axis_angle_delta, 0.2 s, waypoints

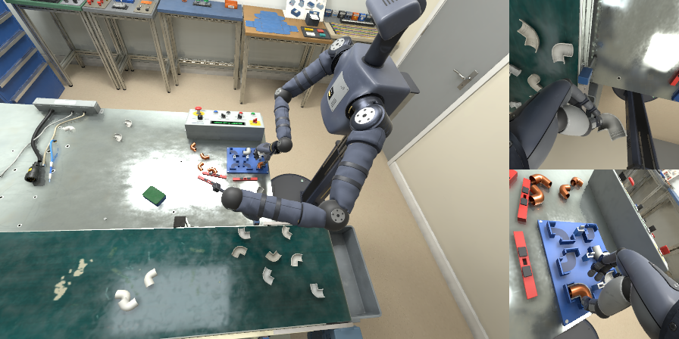R 366 50 69, -2 5 -100, 76 -65 -5, 35, tips 15 21 124, 24 71 125, 7 71 125, -10 40 66, -22 39 59. L 392 381 236, -65 -64 -40, -4 -50 86, 0, tips 15 -41 124, 16 -54 125, 7 -44 69, -10 -40 61, -21 -40 55. Base. Camera 507 752 1011, -9 -56 -83, -99 -2 13

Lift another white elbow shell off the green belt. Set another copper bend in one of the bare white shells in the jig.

right position: 1.6 -0.6 5.3; rotation: 0.89 0.35 -0.29 13.6; gripper: 4.0; thumb: 0.0 -0.2 0.0; index: 0.0 0.3 0.0; middle: 0.0 0.3 0.0; ring: 0.0 0.0 0.0; little: 0.0 0.0 0.0
left position: 2.9 -5.9 -0.5; rotation: -0.58 0.69 0.44 11.1; thumb: 0.1 -0.5 -0.1; index: 0.0 0.5 -0.2; middle: 0.0 0.0 0.0; ring: 0.0 0.0 0.1; little: 0.0 0.0 0.0
base: 0.0 0.0 0.0
